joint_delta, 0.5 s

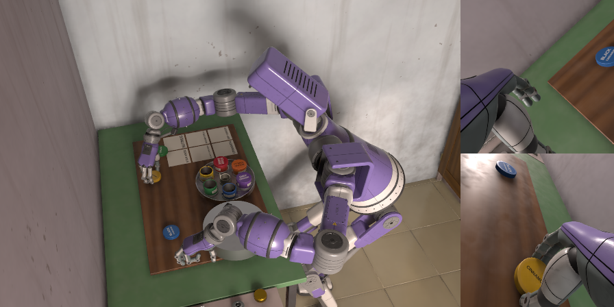R joints 111 35 -73 50 104 -66 -52, 677 -207 24, 1 0 -100, 49 87 0, 52, tips 15 12 125, 24 80 125, 6 80 125, -10 40 64. L joints 129 71 -89 107 76 -62 30, 559 301 117, 0 0 -100, -99 17 0, 79, tips 15 1 125, 24 -93 126, 6 -94 126, -10 -40 66. Torso joints 327. Base. Camera 572 1262 1396, -10 -74 -67, -98 18 -5

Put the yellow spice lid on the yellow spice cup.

R525536499586482477572485t500515498i499491499m500491498r500501495 L500500500501500500500501t500500500i500500500m500500500r500500500 B500500500
